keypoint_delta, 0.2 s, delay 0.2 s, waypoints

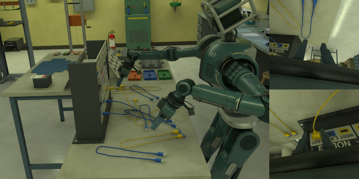R -124 622 1697, -48 88 1, -2 0 -100, 35. L 65 556 1017, -56 82 15, -26 -1 -97, 37. Base. Camera 1615, -1 37 93, 100 3 0

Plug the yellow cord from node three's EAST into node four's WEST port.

R531500494505501484500501541 L499500500 B500500500
